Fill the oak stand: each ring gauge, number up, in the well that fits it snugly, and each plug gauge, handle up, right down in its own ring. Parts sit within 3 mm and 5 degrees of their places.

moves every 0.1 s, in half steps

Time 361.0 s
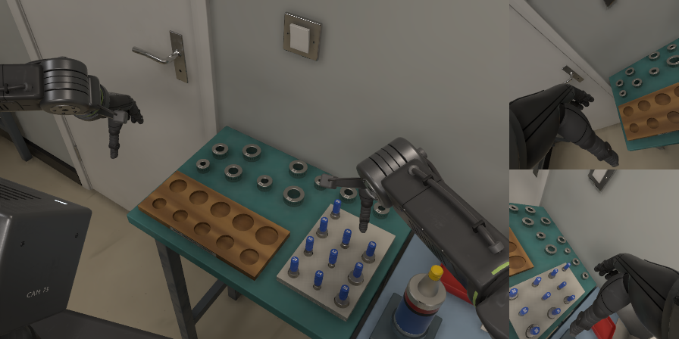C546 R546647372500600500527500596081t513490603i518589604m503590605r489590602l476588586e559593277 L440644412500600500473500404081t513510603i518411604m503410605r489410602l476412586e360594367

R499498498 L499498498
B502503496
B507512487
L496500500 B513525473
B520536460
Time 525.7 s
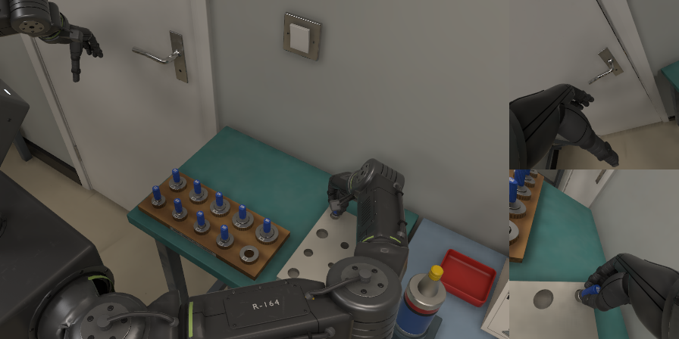C546 R545697412500600500470500595009t512526605i520547606m505549606r492533555l482533550e533637321 L407644470500600499474499403081t513510603i518411604m503410605r489410602l476412586e328610428

R499496499t501516495i499493497m500495497r500500497l501500498
R499480499t501512496m500495497
R494460497l500500498e501476499
R480448489i498494498m499494497r500500498l500500498
R459446476i498495498r500500498
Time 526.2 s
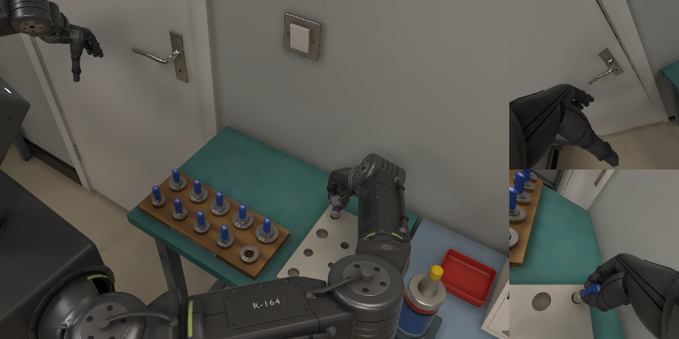C546 R545694412500600500470500595007t512528605i521546605m506550605r492533553l482533547e533634320 L407644470500600499474499403081t513510603i518411604m503410605r489410602l476412586e328610428

R429460460t502512496i498494498r500500498l500500498
R407474446t502513496i498493497m500493497r500500498
R390490438t502514495i498492497r500500498l500501498e501472434
R384498435r500501498
R383504434
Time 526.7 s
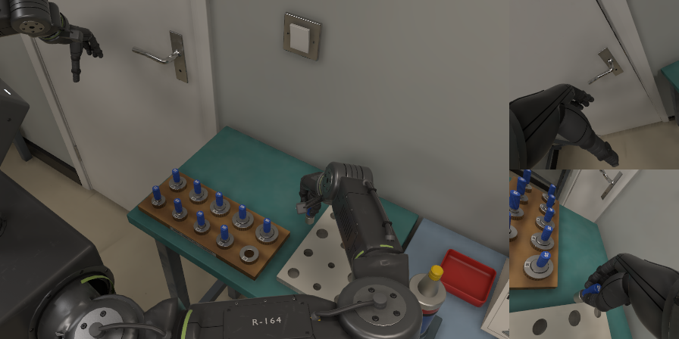C546 R526688401501600500471500596007t512528604i520547606m506550605r492534549l482534544e534628307 L407644470500600499474499403081t513510603i518411604m503410605r489410602l476412586e328611428

R384504435l500501499
R384506435r499501499
R385506436
R400506445e497498480
R419504456
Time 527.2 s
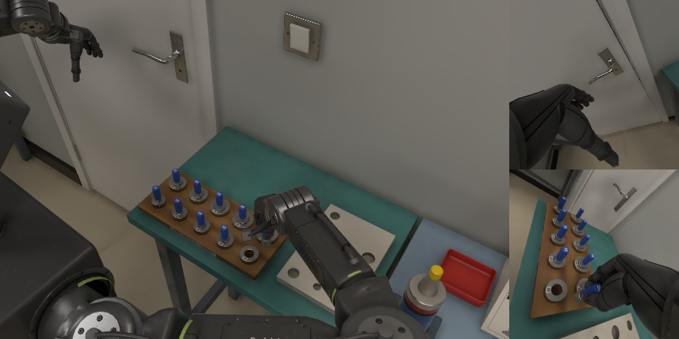C546 R503689388500600500471500596007t512528604i520547606m506550605r491535548l482535543e533627298 L407644470500600499474499403081t513510603i518411604m503410605r489410602l476412586e328611428

R449502472
hold
hold
hold
hold
R497502497
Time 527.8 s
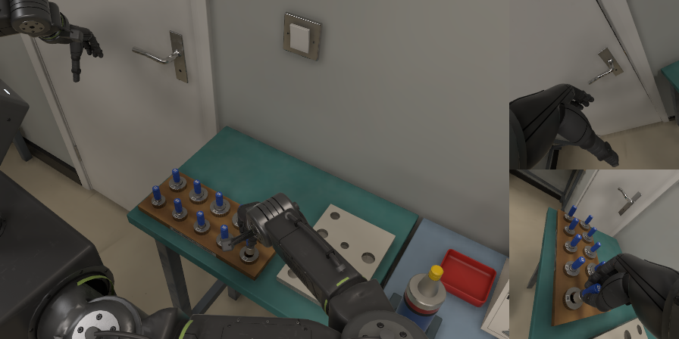C546 R497690385500600500470500595007t512528604i520547606m506550605r491535548l482535543e533627297 L407644470500600499474499403081t513510603i518411604m503410605r489410602l476412586e328610428

R497506497501500501500
R496510499
R497512497
R499514499501500501500
R499514499
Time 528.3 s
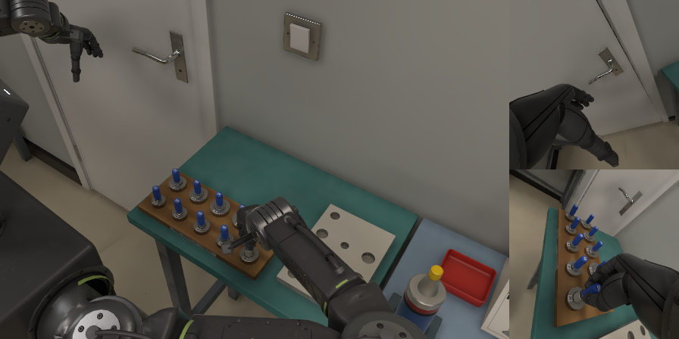C546 R496692385499600501470499595007t512528604i520547606m506550605r491535548l482535543e533628297 L407644470500600499474499403081t513510603i518411604m503410605r489410602l476412586e328610428

R499514499
R499512499
R500512497
R500512497
R499514499
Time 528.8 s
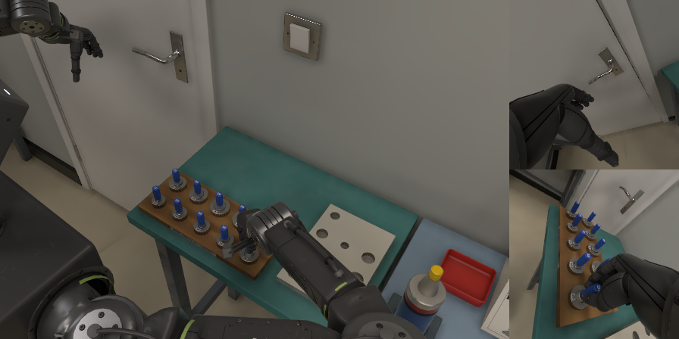C546 R496695385498600501470499595007t512528604i520547606m506550605r491535548l482535543e533629297 L407644470500600499474499403081t513510603i518411604m503410605r489410602l476412586e328610428

R499514499
R499510499
hold
hold
R500502497t501510497i499495498m499495498r500501499
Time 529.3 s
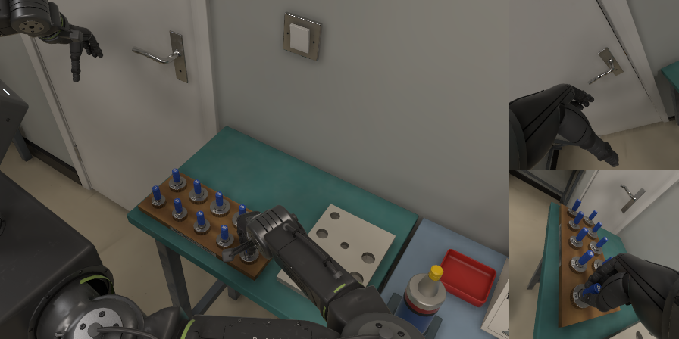C546 R496697385499600501470499595007t512529604i520547606m506550605r491535548l482535543e534630298 L407644470500600499474499403081t513510603i518411604m503410605r489410602l476412586e328610428

R500502497500504500500t500503499i500498499m500498499r500501500
Rt500499500i500501500m500501500r500499500
R499498499500506500500t500499500i500501500m501502500r500499500
R499480499t500498500i499502500m500502500
R499454499t500498500i500503500m500502500
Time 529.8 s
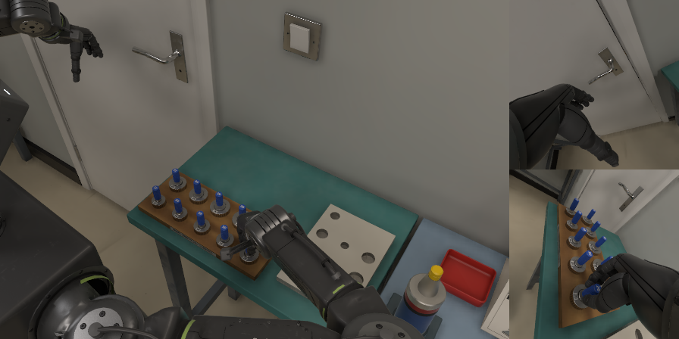C546 R496695385498600501473499596012t512526604i520549606m506552605r492535548l482535543e534630298 L407644470500600499474499403081t513510603i518411604m503410605r489410602l476412586e328610428

R496422499t500494500i500508500m500506500r500500501l500500501
R492400497t500489500i500513500m500511500r500498502e494458486
R480388497t501485500i500516500m500515500r500499505l500498504e493452493
R472388497t501489500i500512500m500511500l500499503e492448500
R466404497r500500503e493456504
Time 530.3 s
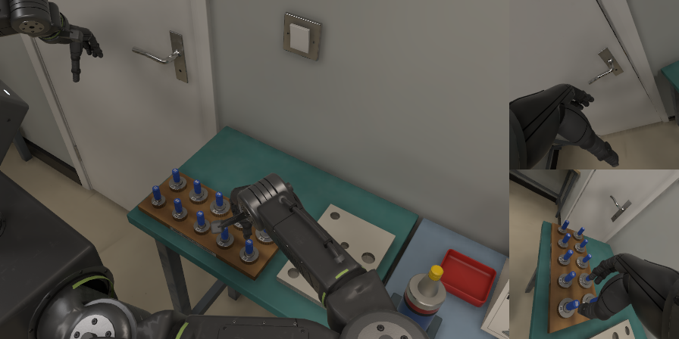C546 R493675385499600501473499596043t513511605i520567606m506568605r492533552l482534547e532622295 L407644470500600499474499403081t513510603i518411604m503410605r489410602l476412586e328610428

R470426499t500498500r500500502l501499503e496468507
R480454497r500500502
hold
Rr500500501l500500501
Rr500501501l500500501
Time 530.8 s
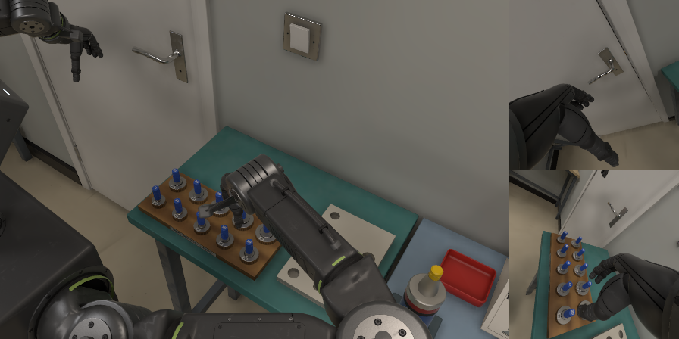C546 R490667385499600501473499596045t513510605i520568606m506569605r492533555l482533549e532618296 L407644470500600499474499403081t513510603i518411604m503410605r489410602l476412586e328610428

hold
hold
hold
hold
hold
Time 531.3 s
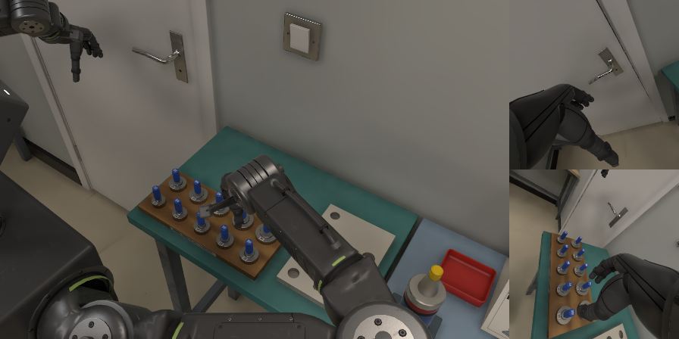C546 R490667385499600501473499596045t513510605i520568606m506569605r492534555l482533550e532618296 L407644470500600499474499403081t513510603i518411604m503410605r489410602l476412586e328610428

hold
hold
hold
hold
hold
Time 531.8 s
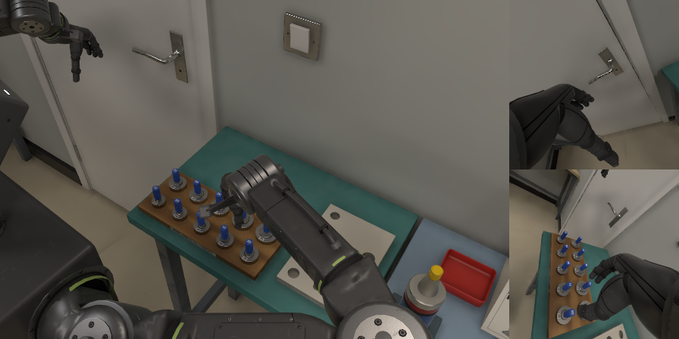C546 R490667385499600501473499596045t513510605i520568606m506569605r492534555l482533550e532618296 L407644470500600499474499403081t513510603i518411604m503410605r489410602l476412586e328610428

done
